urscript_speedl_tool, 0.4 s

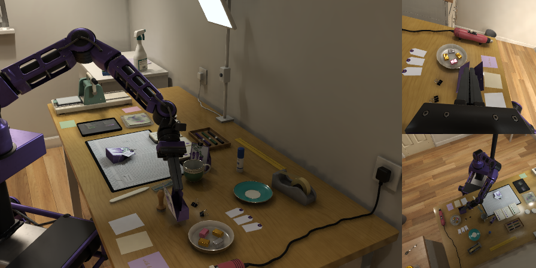R -59 584 920, 21 63 -75, -90 -18 -40, 1. Camera 710, 0 41 91, 100 -1 0

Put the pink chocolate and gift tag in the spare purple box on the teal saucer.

speedl(in_tool([0.035, -0.101, -0.052, 0.53, 0.14, -0.40]), a=5)
rq_move(245)
